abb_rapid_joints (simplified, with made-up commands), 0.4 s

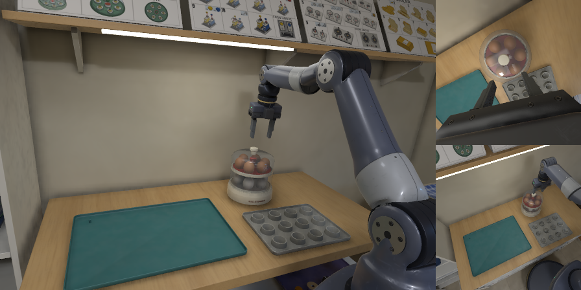R joints 19 48 42 0 83 5, 641 -203 281, 12 -5 -99, -41 -91 0, 58. Torso joints 572. Base. Camera -58 563 540, 75 -60 -29, -61 -79 7
MoveAbsJ [19.2,47.9,42.2,-0.5,82.6,4.9], v10, fine, tool0;
g_MoveTo 58.0;
Set_torso [571.9];
Set_base [0.0,0.0,0.0];

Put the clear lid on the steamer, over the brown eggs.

MoveAbsJ [19.1,34.8,60.7,-0.5,77.2,5.0], v200, fine, tool0;
g_MoveTo 69.6;
Set_base [0.0,0.1,0.0];
